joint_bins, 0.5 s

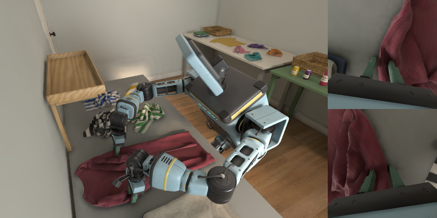R joints 116 24 -84 75 74 -84 50, 653 -139 819, 21 0 -98, 1 -100 0, 39. L joints 117 27 -85 77 76 -83 50, 651 162 821, 20 0 -98, 0 -100 0, 35. Torso joints 319. Base. Camera 730 669 1611, -34 -75 -56, -91 41 0

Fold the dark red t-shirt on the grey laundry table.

127 124 128 125 127 128 129 26 128 126 127 127 128 129 129 23 129 128 128 128
